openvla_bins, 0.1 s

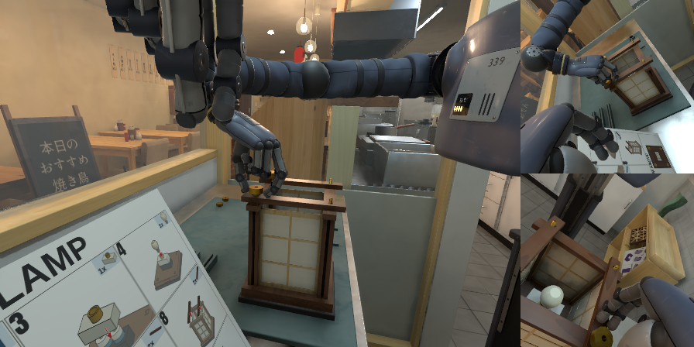R -6 24 483, -2 97 23, 94 10 -33, 30, tips 15 25 124, 24 70 126, 6 69 126, -10 40 66, -21 39 60. L -32 -41 146, -2 97 25, -5 24 -97, 20, tips 15 -29 124, 24 -65 125, 6 -64 125, -10 -40 66, -21 -39 60. Base. Camera 380, 2 -97 -24

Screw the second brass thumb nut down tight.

129 128 129 130 93 120 79 128 128 128 128 128 128 128 128 128 128 128 128 128 128 128 128 128 128 128 128 128 54 128 128 128 128 128 128 128 128 128 128 128 128 128 128 128 128 128 128
